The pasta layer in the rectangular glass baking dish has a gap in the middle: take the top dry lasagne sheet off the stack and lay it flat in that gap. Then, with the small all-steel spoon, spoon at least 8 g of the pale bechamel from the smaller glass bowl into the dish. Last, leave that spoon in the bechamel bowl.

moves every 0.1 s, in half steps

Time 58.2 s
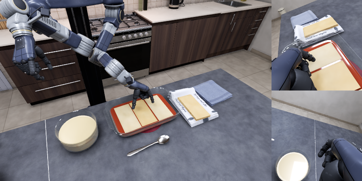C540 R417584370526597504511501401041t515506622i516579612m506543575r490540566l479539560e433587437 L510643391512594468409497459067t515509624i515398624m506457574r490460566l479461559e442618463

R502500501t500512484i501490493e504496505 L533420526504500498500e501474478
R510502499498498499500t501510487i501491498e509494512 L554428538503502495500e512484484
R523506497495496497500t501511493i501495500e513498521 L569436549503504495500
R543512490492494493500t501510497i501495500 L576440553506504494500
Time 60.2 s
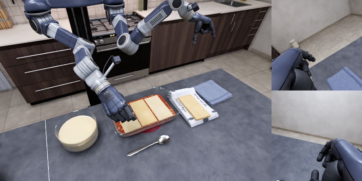C540 R500612342558581499532477408010t517529606i518565608m506544574r490540566l479539559e432593439 L587580442528594482407522470067t515509624i515398624m506457574r490460566l479461559e488590448

R561518475509498492500 L519480515502500497500
R539512483506498494500 L505488507
R521506491502500497500 L498494503
R506500497
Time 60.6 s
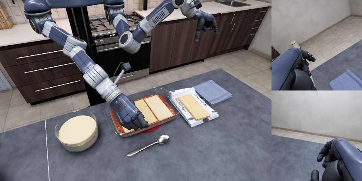C540 R509615339560580504532480408010t517529606i518565608m506544574r490540566l479539559e426585427 L589578443529594483407523470067t515509624i515398624m506457574r490460566l479461559e491588449

hold
hold
hold
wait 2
L496498500
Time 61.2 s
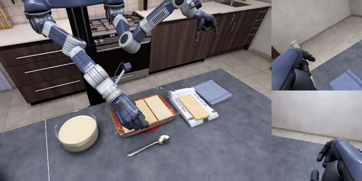C540 R509615338561579503532479408010t517529606i518565608m506544574r490540566l479539559e425584426 L589578444529594483407523470067t515509624i515398624m506457574r490460566l479461559e491589449

L494498499
hold
hold
hold
R495500504 L496500502
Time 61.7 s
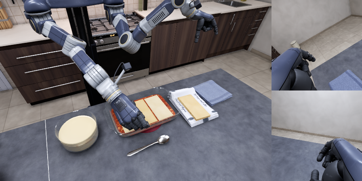C540 R509615338561579503532479408010t517529606i518565608m506544574r490540566l479539559e425584426 L588578443529594483407523470067t515509624i515398624m506457574r490460566l479461559e491589449

R495508504e496506495 L496508502e498508499
R494520503e496520495 L497520501e498522499
R495532504e497534494 L497532501e500534500
R495542504e495540493 L497542501e500544500
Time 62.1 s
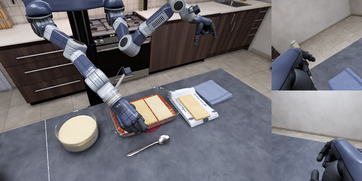C540 R509620338561579503532479408010t517529606i518565608m506544574r490540566l479539559e425589426 L589583443529594483407523470067t515509624i515398624m506457574r490460566l479461559e491593448

R495550504e493542492 L497550501e499550502
R494546503e493538492 L497544501e499546502
R494536503e495534493 L496536502e500538500
R495530504e497532494 L496530502e501534498
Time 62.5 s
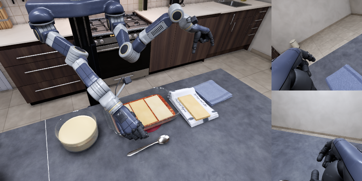C540 R509631338561579503532479408010t517529606i518565608m506544574r490540566l479539559e425598426 L589594443529594483407523470067t515509624i515398624m506457574r490460566l479461559e490603449

R495534504e497534494 L496534502e501538498
R495540504e495538493 L496540502e500544500
R495538504e495538493 L497538501e502542501
R495536504e494536494 L497536501e500538500
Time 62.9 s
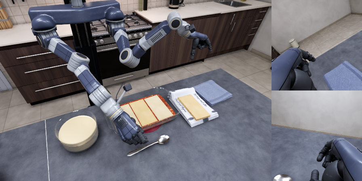C540 R509639338561579503532479408010t517529606i518565608m506544574r490540566l479539559e425606426 L589603443529594483407523470067t515509624i515398624m506457574r490460566l479461559e490611449

R495532504e497532494 L496532502e500534500
R494532503e497532494 L495530501e500536500
R495532504e497534494 L495532501e502536501
R495532504e497532494 L497532501e502536501
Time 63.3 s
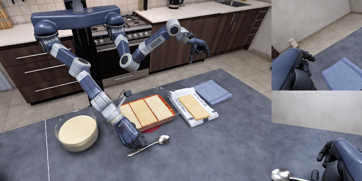C540 R509647338561579503532479408010t517529606i518565608m506544574r490540566l479539559e425614426 L588611443529594483407523470067t515509624i515398624m506457574r490460566l479461559e490619449

R496530502e497530494 L499530502e503532499
R496526502e497532494 L497528501e503532499
R495520504e498528496 L497520501e503524499
Re498512496 Le503512499
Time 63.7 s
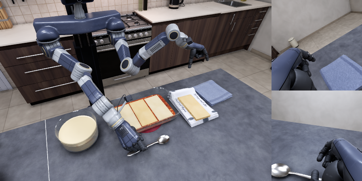C540 R509652338561579503532479408010t517529606i518565608m506544574r490540566l479539559e425621426 L589616443529594483407523470067t515509624i515398624m506457574r490460566l479461559e491626449

hold
hold
hold
R495500501
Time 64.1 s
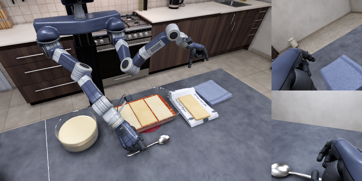C540 R509652338561579503532479408010t517529606i518565608m506544574r490540566l479539559e426621426 L589616443529594483407523470067t515509624i515398624m506457574r490460566l479461559e491626449

R495502501
R494508503
R494520503501500498500
R494530503 L496498502
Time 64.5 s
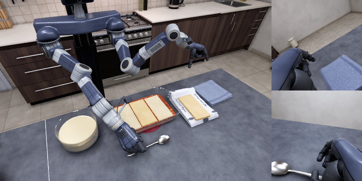C540 R509655338561579503532479408010t517529606i518565608m506544574r490540566l479539559e425622426 L589616443529594483407523470067t515509624i515398624m506457574r490460566l479461559e491626449

R492536502
R493532505
R495524504
R496516502
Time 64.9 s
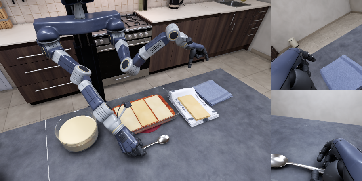C540 R509662338561579504532479408010t517529606i518565608m506544574r490540566l479539559e424625425 L589616443529594483407523470067t515509624i515398624m506457574r490460566l479461559e491626449

R494514503500498500500
R494508503
hold
hold
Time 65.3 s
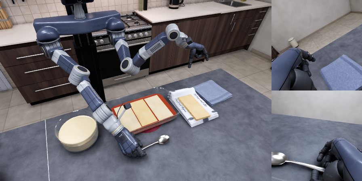C540 R508664338561579504533480408010t518529606i518565608m506544574r490540566l479539559e422625424 L588616443529594483407523470067t515509624i515398624m506457574r490460566l479461559e491626449

Rt500504500i500496500
R497502505t500505500
Ri501495500
Ri501495500
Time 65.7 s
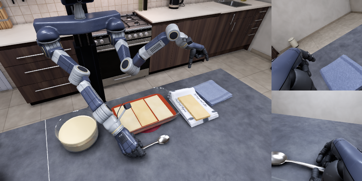C540 R508664338560580504533480408004t518533606i518562608m506544574r490540566l479539559e423625424 L588616443529594483407523470067t515509624i515398624m506457574r490460566l479461559e491626449

Ri501495500
Rt499501500i500495500
Rt500502500i500495500
Rt500503500i500495500
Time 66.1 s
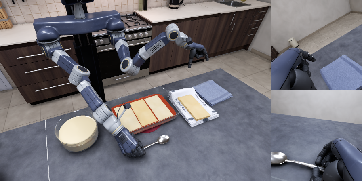C540 R508664338560580504533480408000t518535607i518556608m506544574r490540566l479539559e423625424 L588616443529594483407523470067t515509624i515398624m506457574r490460566l479461559e491626449

Rt500499499i500499499
Rt500502498i501497497m500500498r500500498l500500499
Ri501496497m500500497r500500497l501500497
Rt501503498m500500497
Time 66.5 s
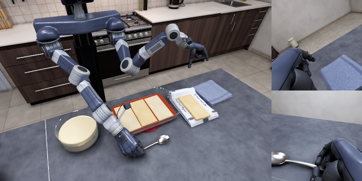C540 R508664338561579504533480408000t518536605i519554606m506544573r490540565l479539558e422625424 L588616443529594483407523470067t515509624i515398624m506457574r490460566l479461559e491626449

Rt500502499m500500497r500500497
Rt500502502i500499502m500500503r500500503l500500503
Rt500503502i500499502r500500503
hold
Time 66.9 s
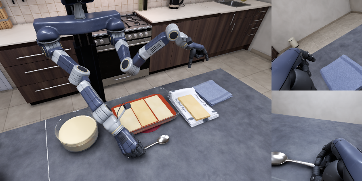C540 R508663338561579504533480408000t518538607i520551607m506543574r490540566l479539559e422625424 L588616443529594483407523470067t515509624i515398624m506457574r490460566l479461559e491626449

Rt500500499i500501500
R495498504500500500500t500502498i500498499m500500498r500500498l500500499
Rt500503498m500500497r500500497l500500497
R496498502t500504498i500497499m500500497l501500497
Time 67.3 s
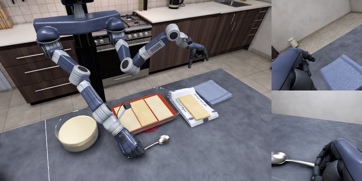C540 R508664338560580504533480408000t518539606i519551607m507544572r490540564l479539558e423625424 L589616443529594483407523470067t515509624i515398624m506457574r490460566l479461559e491626449

Rm500500497r500500497
Rm500500497r500500497l501501498
Rl500500498
R495494504t500499500i499503500m500500501r499500500l501500500
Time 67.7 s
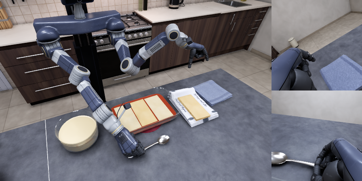C540 R508663338561579504533480408000t517539606i519551607m507544569r490540561l479540555e423625424 L588616443529594483407523470067t515509624i515398624m506457574r490460566l479461559e491626449

R495488504t500493501i498510501m500499503r500501503l500500502
R496482502500502500500t500490502i498514501m500499504r500500504l500500503
R496482502500504500500t500491502m500500502r500501503l500500503
R499488502500510500500t500495500m500500502r500500502
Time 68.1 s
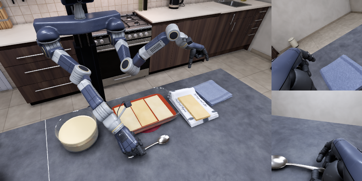C540 R508661338561579503531480407007t517531607i518563608m507543573r490540564l479540558e424624425 L588616443529594483407523470067t515509624i515398624m506457574r490460566l479461559e491626449

R500496500500514500500m500501502r500500502
R500500500501512498500
R499502502499508497500
R496506502498506499500
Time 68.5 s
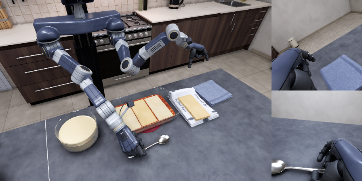C540 R509661337561579498523480405010t517529606i517565608m507544574r490540566l479540559e425625426 L588616443529594483407523470067t515509624i515398624m506457574r490460566l479461559e491626449

R495508504
R494508503
R494508503
R495508501
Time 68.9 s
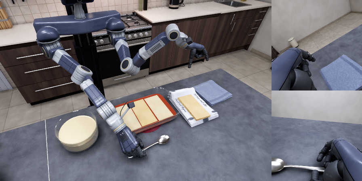C540 R509663337561579497522479405010t517529606i517565608m507544574r490540566l479540559e425626427 L589616443529594483407523470067t515509624i515398624m506457574r490460566l479461559e491626449

R495510504
hold
hold
R498506503
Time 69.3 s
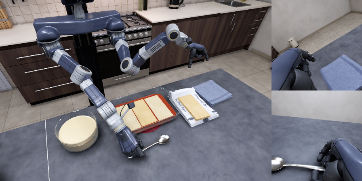C540 R509663337560580498522481404010t517529606i517565608m507544574r490540566l479540559e424626426 L589616443529594483407523470067t515509624i515398624m506457574r490460566l479461559e491626449

hold
hold
R498498503499500497500
R498492503497500501500
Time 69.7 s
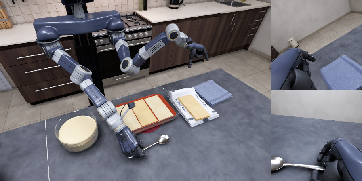C540 R509663337559581498522481404010t517529606i517565608m507544574r490540566l479540559e424625426 L588616443529594483407523470067t515509624i515398624m506457574r490460566l479461559e491626449

R499488506493498508500
R498486508492498514500
R498490508494500515500
R495494504497500510500
